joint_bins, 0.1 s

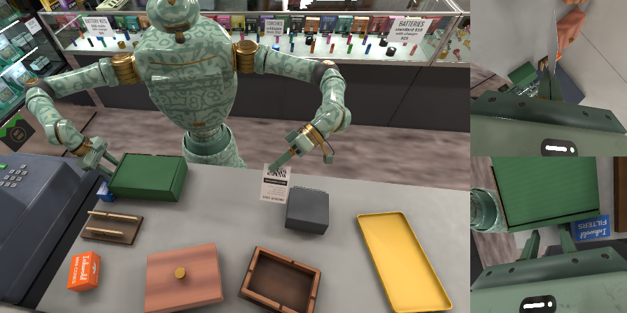R joints 110 74 -95 115 -98 88 -67, 467 -289 901, 3 37 -93, 98 -17 -4, 37. L joints 100 63 -76 85 -65 69 47, 620 263 1028, 34 -81 -48, 64 -17 74, 0. Torso joints 209. Base. Camera 1032 159 1601, -63 0 -78, 7 100 -6

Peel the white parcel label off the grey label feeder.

127 123 129 129 127 125 135 86 128 128 128 128 128 128 128 0 128 128 128 128
